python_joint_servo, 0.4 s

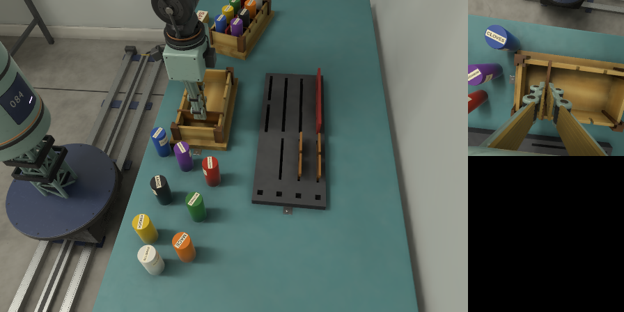R joints 4 42 113 0 25 -4, 740 -44 50, 0 0 -100, -1 100 0, 4. Torso joints 155. Camera 968 -684 775, -13 56 -82, 99 14 -5
arm.servo_j([0.062, 0.738, 1.964, 0.002, 0.438, -0.070])
arm.gripper.move(0.004)
torso.move(0.155)

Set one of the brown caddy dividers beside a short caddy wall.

arm.servo_j([0.062, 0.746, 1.967, 0.002, 0.427, -0.078])
arm.gripper.move(0.019)
